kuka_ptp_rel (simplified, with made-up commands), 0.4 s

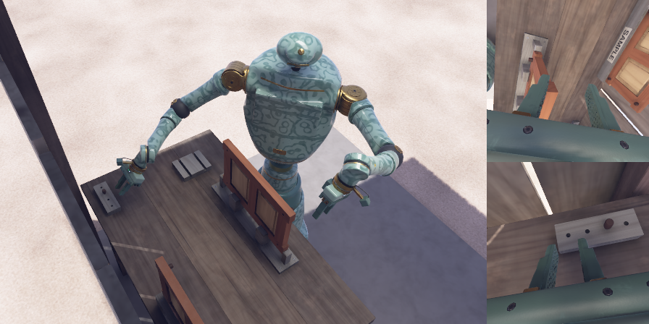R joints 12 50 -4 83 37 -70 65, 489 -611 929, 49 -48 -73, -65 -76 6, 29. L joints 90 36 -55 77 125 -122 -43, 581 215 1251, 26 -30 -92, 78 -50 38, 50. Torso joints 418. Base. Camera 1424 142 2388, -64 -15 -75, -28 96 4

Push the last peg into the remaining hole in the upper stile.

R: PTP_REL {A1 9.90, A2 0.85, A3 1.27, A4 -18.14, A5 12.67, A6 -4.83, A7 -6.14}
L: PTP_REL {A1 0.01, A2 0.03, A3 0.00, A4 0.07, A5 0.03, A6 0.00, A7 0.04}
